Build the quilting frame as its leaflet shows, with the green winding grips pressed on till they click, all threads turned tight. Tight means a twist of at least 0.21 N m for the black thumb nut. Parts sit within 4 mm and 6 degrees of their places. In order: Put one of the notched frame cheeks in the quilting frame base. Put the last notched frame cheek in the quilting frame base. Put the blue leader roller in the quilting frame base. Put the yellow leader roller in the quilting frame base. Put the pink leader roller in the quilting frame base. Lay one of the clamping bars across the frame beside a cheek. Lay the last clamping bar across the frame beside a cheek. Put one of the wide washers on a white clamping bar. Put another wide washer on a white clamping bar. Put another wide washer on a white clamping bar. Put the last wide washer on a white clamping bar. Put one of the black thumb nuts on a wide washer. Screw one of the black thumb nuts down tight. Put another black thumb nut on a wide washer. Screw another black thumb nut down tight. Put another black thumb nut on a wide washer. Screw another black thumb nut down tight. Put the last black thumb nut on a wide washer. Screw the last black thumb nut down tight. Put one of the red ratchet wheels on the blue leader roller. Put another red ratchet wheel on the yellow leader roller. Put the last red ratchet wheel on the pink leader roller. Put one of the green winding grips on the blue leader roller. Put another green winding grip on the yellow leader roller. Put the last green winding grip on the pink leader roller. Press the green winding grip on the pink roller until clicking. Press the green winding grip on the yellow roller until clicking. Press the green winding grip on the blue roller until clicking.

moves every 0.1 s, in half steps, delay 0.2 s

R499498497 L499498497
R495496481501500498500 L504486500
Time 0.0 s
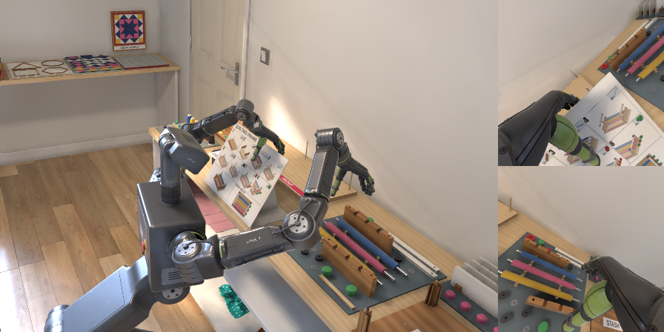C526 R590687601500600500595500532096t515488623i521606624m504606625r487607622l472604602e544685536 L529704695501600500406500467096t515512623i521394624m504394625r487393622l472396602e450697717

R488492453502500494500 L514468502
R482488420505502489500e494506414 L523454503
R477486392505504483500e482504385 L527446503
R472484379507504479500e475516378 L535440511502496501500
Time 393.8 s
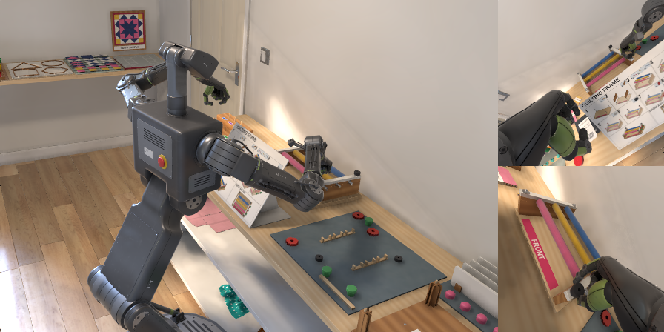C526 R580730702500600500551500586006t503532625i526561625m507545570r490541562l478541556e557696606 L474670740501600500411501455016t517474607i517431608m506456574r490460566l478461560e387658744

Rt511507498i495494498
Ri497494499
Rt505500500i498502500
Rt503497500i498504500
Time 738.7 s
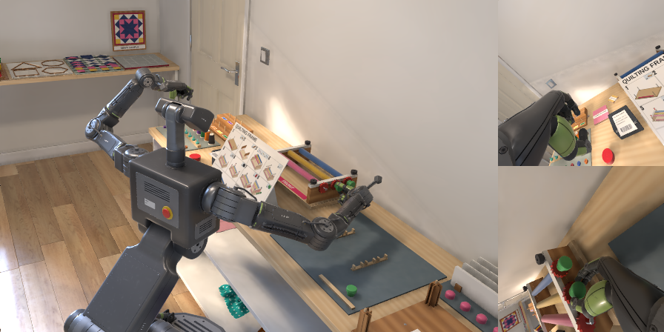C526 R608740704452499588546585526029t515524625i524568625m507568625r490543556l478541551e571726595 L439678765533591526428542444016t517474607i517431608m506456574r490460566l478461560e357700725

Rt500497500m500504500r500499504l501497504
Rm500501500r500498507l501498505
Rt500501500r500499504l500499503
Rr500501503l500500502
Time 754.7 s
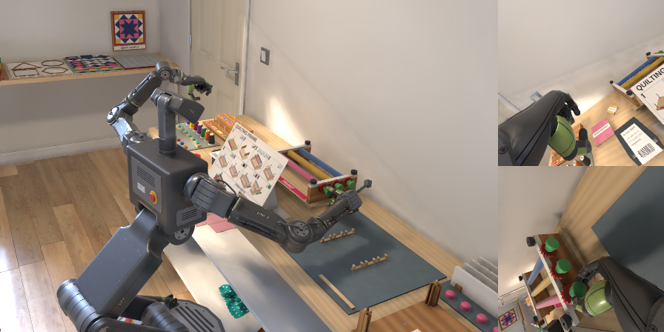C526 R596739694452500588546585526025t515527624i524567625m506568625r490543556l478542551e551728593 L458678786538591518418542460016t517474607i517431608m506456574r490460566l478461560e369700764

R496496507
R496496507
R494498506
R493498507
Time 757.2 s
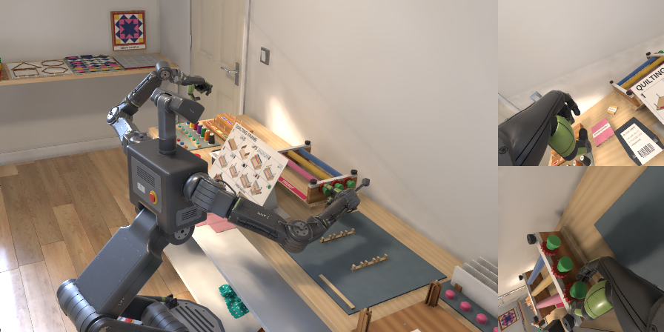C526 R595739696452500588546585526040t515519624i524574626m506574625r490541564l479539559e551729594 L458678786538591518418542460016t517474607i517431608m506456574r490460566l478461560e369700764

hold
R499496496r500499501
hold
R500498497
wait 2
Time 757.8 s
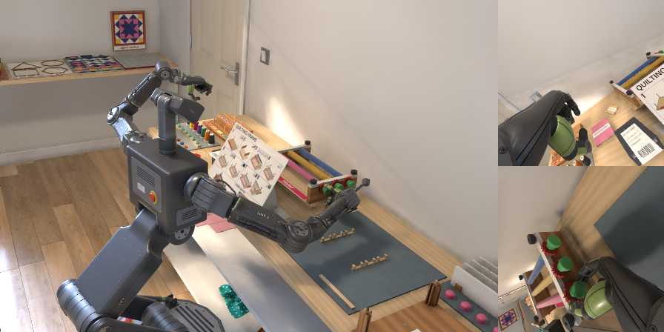C526 R595739695452500588546585526040t515519624i524574626m506574625r490540566l479539560e551728594 L458678786538591518418542460016t517474607i517431608m506456574r490460566l478461560e369700764

R509498480
R519496462500502497500
R519482459497508491500
R510468468496516484500
R502458482496518482500
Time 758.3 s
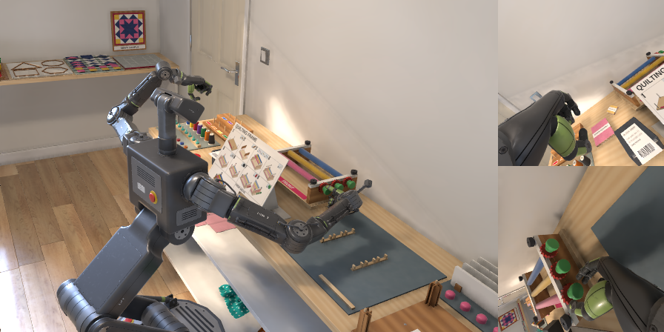C526 R597739690453501588548584525040t515519624i524574626m506574625r490540566l479539560e550727590 L458678786538591518418542460016t517474607i517431608m506456574r490460566l478461560e369700764

R494460491496516482500
R494472500497510489500
R497490500
hold
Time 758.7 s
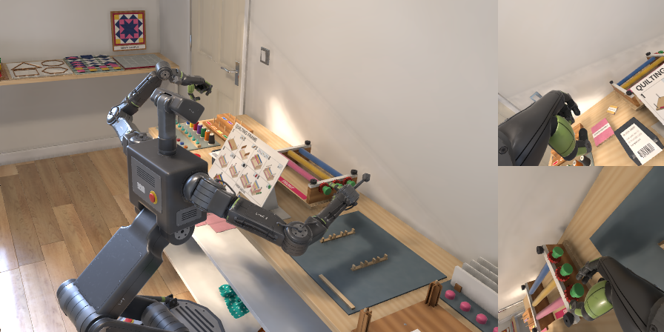C526 R598731687465509593561578516040t515519624i524574626m506574625r490540566l479539560e549723583 L457678786538591518418542460016t517474607i517431608m506456574r490460566l478461560e369700764

hold
hold
Rt515506501i501510500m500505502r500500501
Rt541527493i502535495m500521503r499500517l500499504
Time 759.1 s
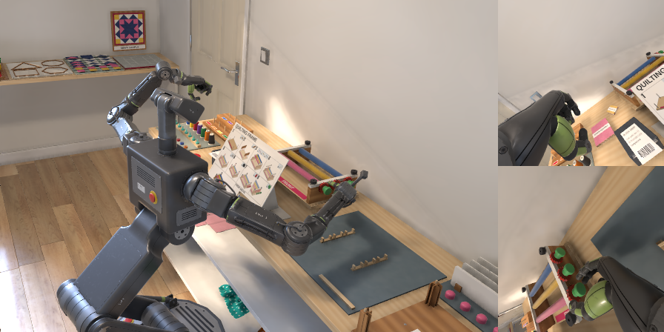C526 R598731688465509593561578515040t515519624i524574626m506574625r490540566l479539560e549723583 L458678786538591518418542460016t517474607i517431608m506456574r490460566l478461560e369700764

Rt552548477i503557482m500555495r496527549l497507529
Rt537563460i502553475m499568479r493579547l487542544
Rt499564454i500534478m498554475r493599517l478576526
Rt487542469i500514487r496576488l483573501
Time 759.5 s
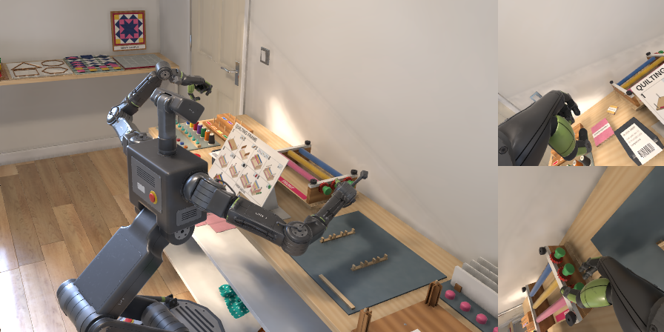C526 R598731688465509593561578515049t563551613i527619617m506612627r489548601l481540577e549723583 L458678786538591518418542460016t517474607i517431608m506456574r490460566l478461560e369700764

Rt491519484m499504496l493537490
Rt498501499i496491509m499490508r500509492l499511492
Rt498485510i491462525m499454521r501480511l500497502
Rt489471514i491429528m500411502r504430513l507462511
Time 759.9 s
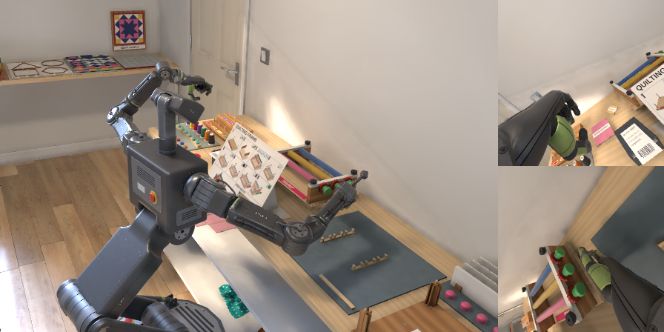C526 R598731688465509593561578515028t559602574i527641599m504649606r483639604l459614594e549723583 L458678786538591518418542460016t517474607i517431608m506456574r490460566l478461560e369700764

Rt478460509i495419515m502408465r507404480l517429492
Rt467456496i499446503m503441454r506425454l517433468
Rt476469493r504468452l507462459
Rt485484495i500492498l504491472
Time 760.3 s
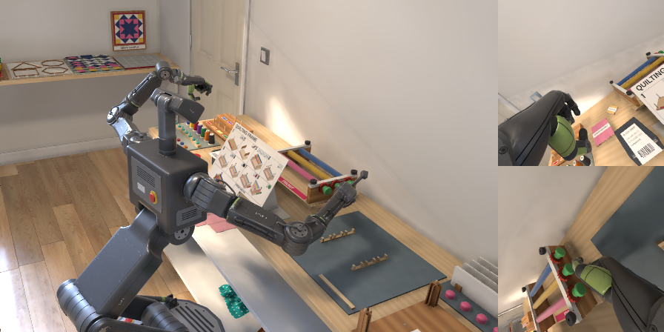C526 R598731688465509593561578515000t543570588i517565628m505551599r488554604l473560598e549723583 L458678786538591518418542460016t517474607i517431608m506456574r490460566l478461560e369700764

Rt494495497i500496499m500499494r500500492l504499489
R500500497500502497500t498498499i500496499m500500495r500500497l501500495
R503514492499510490500t498498499i500497499
R503532486495516483500m500500498
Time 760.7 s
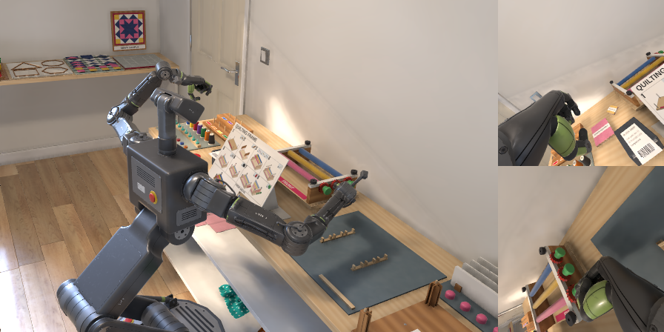C526 R598731688465509593561578515000t523546582i517551626m506543579r490540568l477539562e549723583 L458678786538591518418542460016t517474607i517431608m506456574r490460566l478461560e369700764

R496538496495518480500t498499499
R490532507496516482500
R491518508499510490500
hold
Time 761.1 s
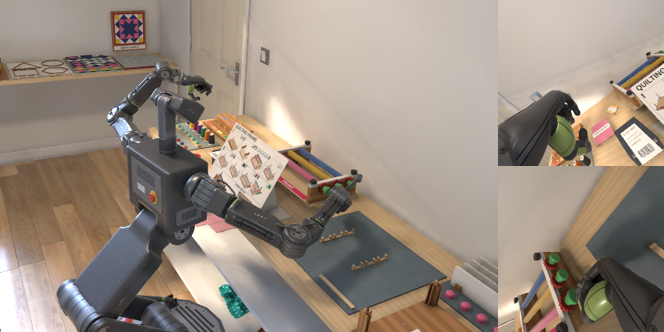C526 R599738687477516596571570505000t521544581i517548625m506543574r490540566l478539559e547723577 L458678786538591518418542460016t517474607i517431608m506456574r490460566l478461560e369700764

hold
hold
L518510499
L541526502
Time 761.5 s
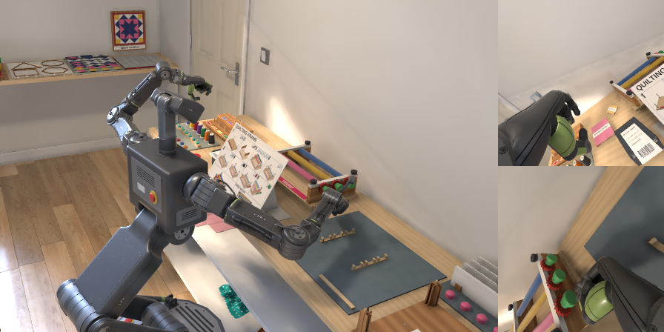C526 R598740687481517597573568503000t521544581i517548625m506543574r490540566l478539559e546723577 L458678786538591518418542460016t517474607i517431608m506456574r490460566l478461560e369700764

R500498500 L566542505
L583550505
L589554505
L583552505
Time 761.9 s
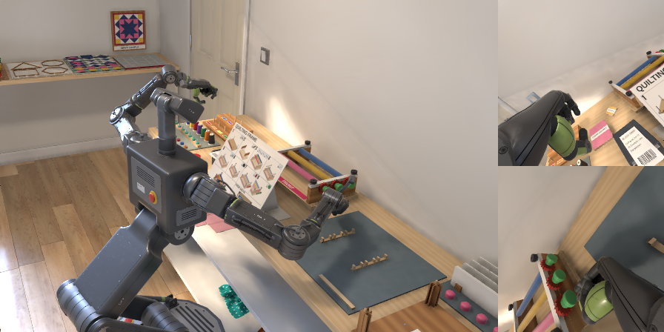C526 R598740687481517597573568503000t521544581i517548625m506543574r490540566l478539559e546723577 L468685787538591518418542460016t517474607i517431608m506456574r490460566l478461560e376702767

L565540504
L544526502
L520512500
L504502499
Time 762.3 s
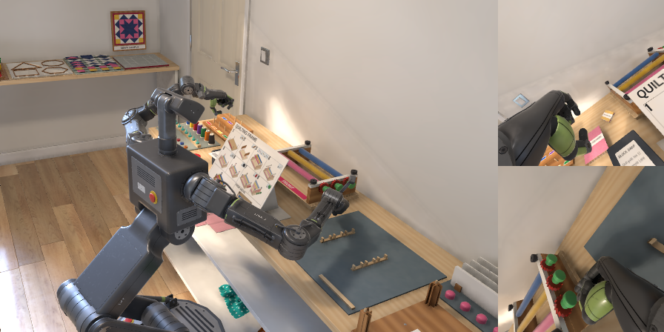C526 R598740688481517597573568503000t521544581i517548625m506543574r490540566l478539559e546723577 L485695788538591518418542460016t517474607i517431608m506456574r490460566l478461560e386706770

hold
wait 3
Lt504499501i500497502m500500501
Lt525486503i499480508m499501515r500501505l501500501
Lt544467496i502452505m497472546r498491534l500500514
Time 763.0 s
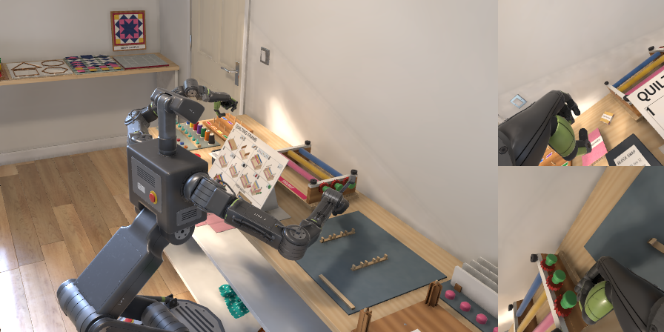C526 R598740688481517597573568503000t521544581i517548625m506543574r490540566l478539559e546723577 L487696788538591518418542460016t517474607i517431608m506456574r490460566l478461560e386706770

Lt545450482i504436491m497419545r494449554l492478540
Lt524442469i507451485m499398515r493405532l482437537
Lt495449469i509472483m501421487r493405498l481421513
Lt488468479r498441477l485440489
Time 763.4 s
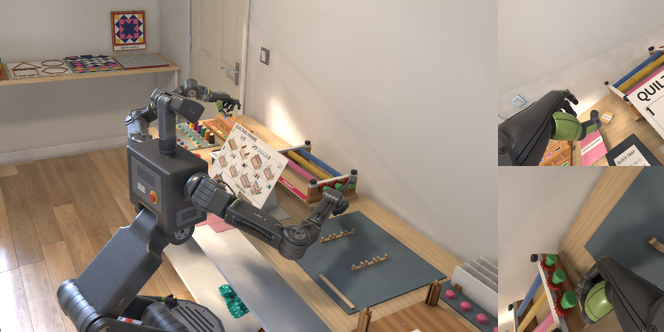C526 R598740687481517597573568503000t521544581i517548625m506543574r490540566l478539559e546723577 L487696788538591518418542460031t565437600i519374611m503408627r486436614l477454589e386706770

Lt490487491i503499500m500492494l495476486
Lt498506504i494522518m499521513r501504503l498496496
Lt495523513i491555530m499569515r503549521l502519511
Lt485537513i492580523m501597482r506592502l512560508
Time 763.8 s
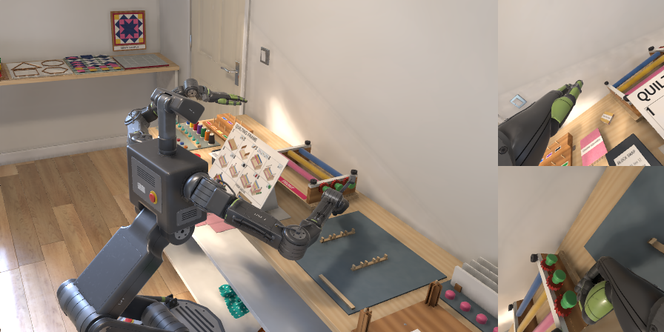C526 R598740688481517597573568503000t521544581i517548625m506543574r490540566l478539559e546723577 L487696788538591518418542460026t558397574i526359600m504353608r482356599l458383590e386706770

Lt471545503i497569509m503578455r507591464l518574482
Lt471537495i500540499m502537453r505554451l515556458
Lt479525494m501507477l510522465
Lt489511497i500504499m500501492r501502489
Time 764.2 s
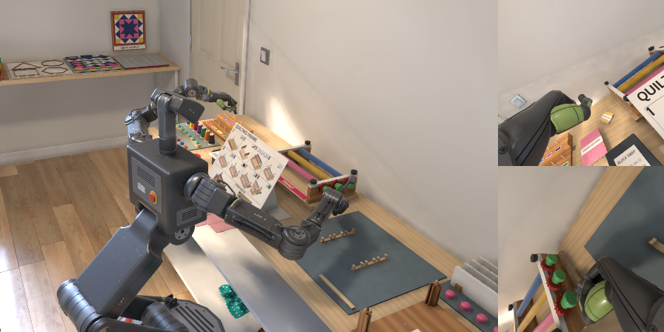C526 R598740688481517597573568503000t521544581i517548625m506543574r490540566l478539559e546723577 L487696788538591518418542460000t538438586i517440628m505454589r489455591l471452589e386706770

Lt496503497i500504499r500500494l501500495
L492510500496500499500t498502498i500504499r500500495l500500496
L477532500487500496500t499501499i500504499
L467560512475500491500
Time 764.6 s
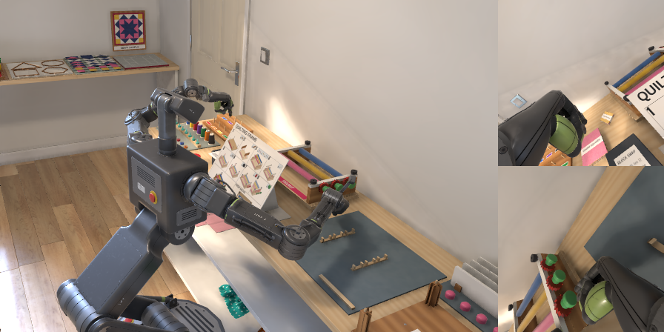C526 R598740687481517597573568503000t521544581i517548625m506543574r490540566l478539559e546723577 L487696788538591518418542460000t522455582i517448626m506456575r490460570l477462563e386706770

L467586532459500484500
L488598551446500480500
L519594562439498478500e506526500
L556582560445498481500
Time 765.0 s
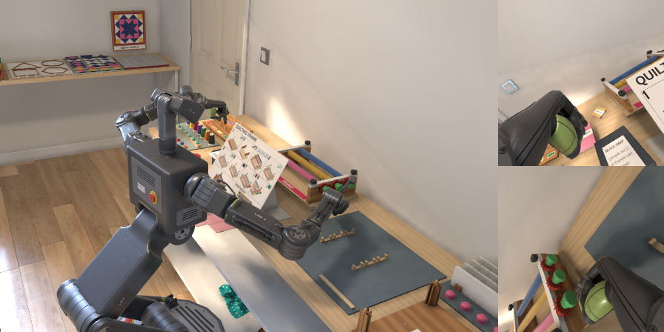C526 R598740687481517597573568503000t521544581i517548625m506543574r490540566l478539559e546723577 L481711792546589497422538451000t521456580i517453624m506457574r490460566l478462560e373710765

L586564548458500485500
L604548529473500490500
L614534514
L620522500
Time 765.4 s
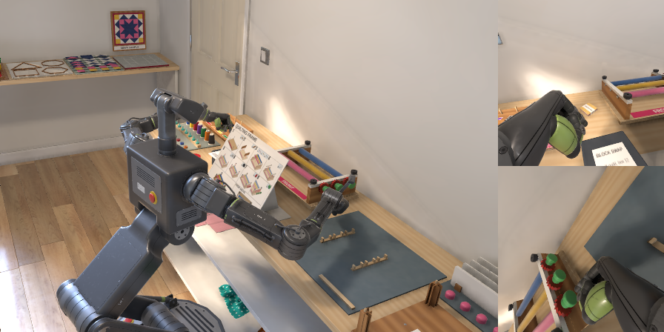C526 R598740688481517597573568503000t521544581i517548625m506543574r490540566l478539559e546723577 L495728803556575466426527438000t521456580i517453624m506457574r490460566l478462560e390720769

L622514490
L623510483
L623506477
L619506470e612486480
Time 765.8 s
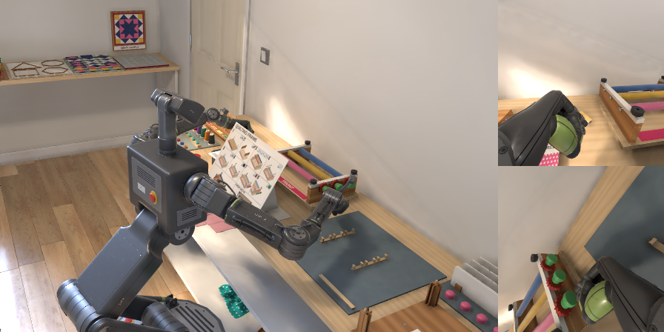C526 R598740688481517597573568503000t521544581i517548625m506543574r490540566l478539559e546723577 L521734804557574464427526437000t521456580i517453624m506457574r490460566l478462560e415723770

L615506463e611482473
L598506463e595486468
L570510468
L538508479
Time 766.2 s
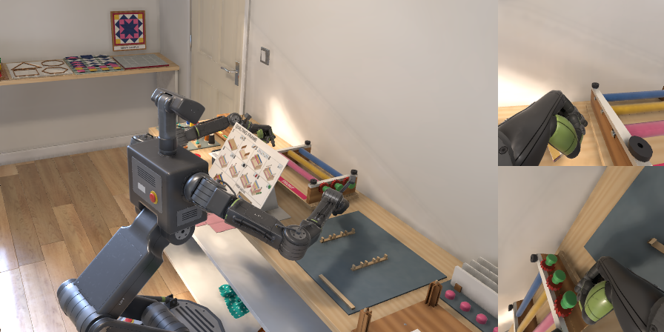C526 R598740687481517597573568503000t521544581i517548625m506543574r490540566l478539559e546723577 L546736798557574464427526438000t521456580i517453624m506457574r490460566l478462560e437721764

L514502489
hold
hold
hold
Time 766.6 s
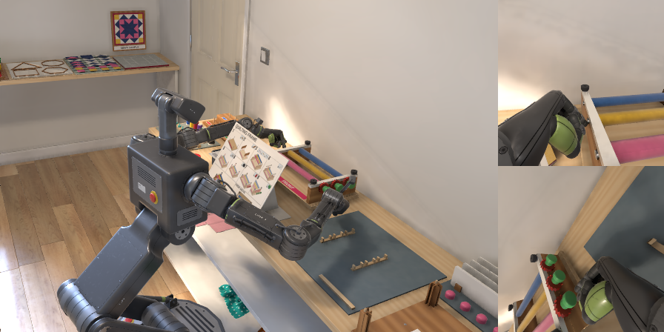C526 R598740687481517597573568503000t521544581i517548625m506543574r490540566l478539559e546723577 L554738794557574465427527437000t521456580i517453624m506457574r490460566l478462560e442721762

hold
hold
hold
L496496499
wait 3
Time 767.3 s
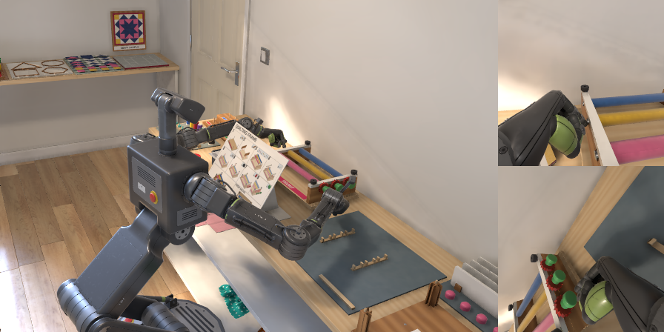C526 R598740687481517597573568503000t521544581i517548625m506543574r490540566l478539559e546723577 L554738794557574465427527437000t521456580i517453624m506457574r490460566l478462560e442721762

L496498501
L491498503
L490498501
L492498497
L494498494
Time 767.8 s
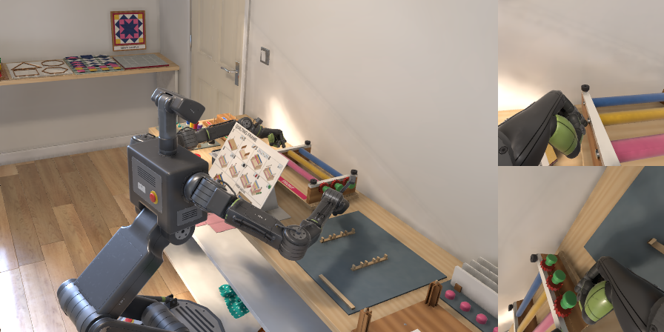C526 R598740687481517597573568503000t521544581i517548625m506543574r490540566l478539559e546723577 L553738794557574465427527437000t521456580i517453624m506457574r490460566l478462560e441721762

L499498493
L502498490
L503498489
L503498489
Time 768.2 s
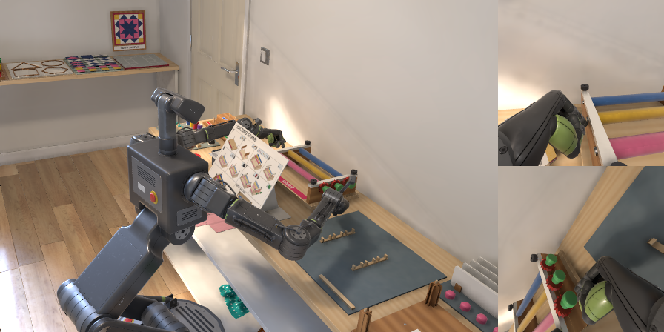C526 R598740687481517597573568503000t521544581i517548625m506543574r490540566l478539559e546723577 L553738793557574465427527437000t521456580i517453624m506457574r490460566l478462560e440721763

L497498500
Li500499500
hold
hold
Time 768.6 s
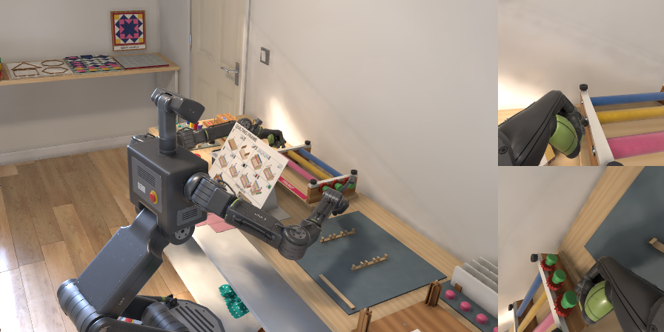C526 R598740687481517597573568503000t521544581i517548625m506543574r490540566l478539559e546723577 L553738793557574465427527437000t521456580i517453624m506457574r490460566l478462560e440722763

L497496500
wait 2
R493498507 Li499497501
R490496513
R491496517 Li499496501
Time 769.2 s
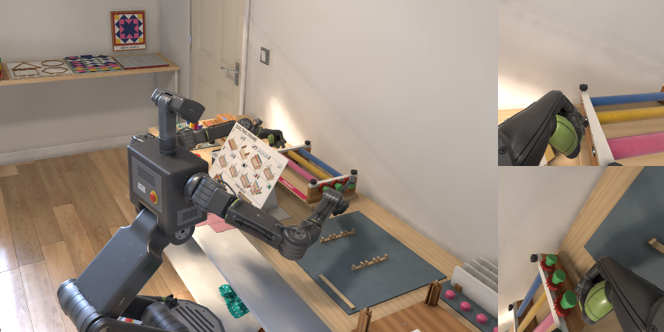C526 R598740688481517597573568503000t521544581i517548625m506543574r490540566l478539559e546723577 L553738793557574465427527437000t521456580i517454624m506457574r490460566l478462560e440722762

R493496515
R496498510
Li499496501
hold
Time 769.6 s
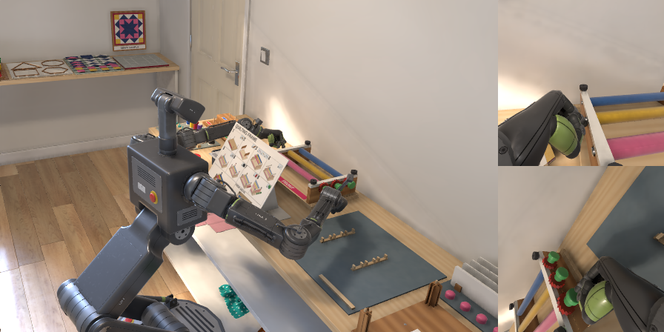C526 R597740691480517597573568503000t521544581i517548625m506543574r490540566l478539559e547724579 L553738793557574465427527437000t521456580i517453624m506457574r490460566l478462560e440722762

Li499495501
hold
R493498499 Li499495502
R490498498
R490498501
R490498504 L497498500i500498501
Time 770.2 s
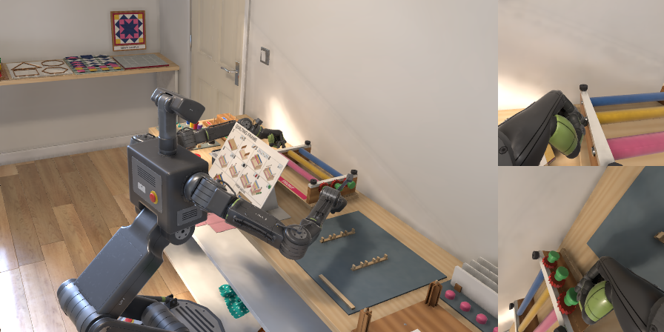C526 R596740691481517597573568503000t521544581i517548625m506543574r490540566l478539559e547724579 L553738793557574465427527437000t521456580i517451625m506457574r490460566l478462560e440721763

R491498508 Li499496501
R493498510 Li499497501
R493498510 Li499498501
R491498508i500499500
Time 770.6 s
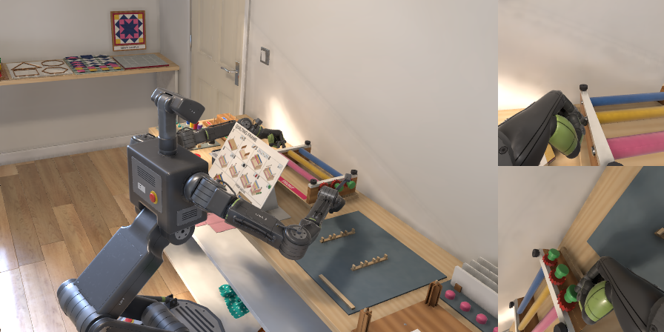C526 R595740692481517597573568503000t521544581i517548625m506543574r490540566l478539559e547724579 L553738793557574465427527437000t521456580i517451625m506457574r490460566l478462560e440722763

R497498500i500499500
L497498500i500499500
hold
Ri500501500 Li500501500
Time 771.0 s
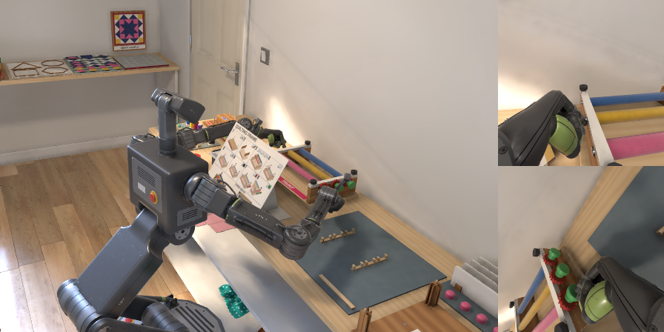C526 R595740692481517597573568503000t521544581i517547624m506543574r490540566l478539559e547724579 L553738793557574465427527437000t521456580i517451625m506457574r490460566l478462560e440722763

Li500499500
Ri500501500 Li500501500
Ri500502501 Li500499500
R496496501i499503501 L499498499i500499500
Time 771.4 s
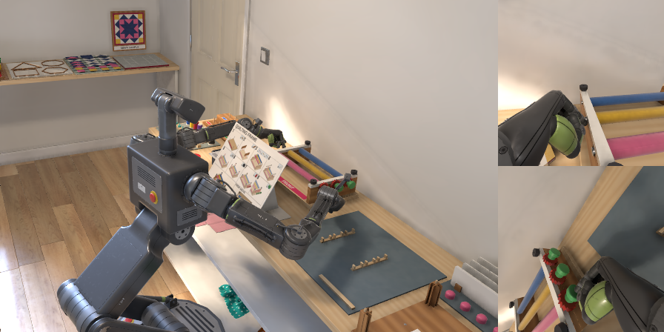C526 R595740692481517597573568503000t521544581i517548624m506543574r490540566l478539559e547724579 L553738793557574465427527437000t521456580i517452624m506457574r490460566l478462560e440722763

R494496503 L500498494
R494498506i500498499 L501498493
R493498507i500499500 L502498490
R490496510i500501500 L503498489i500499500
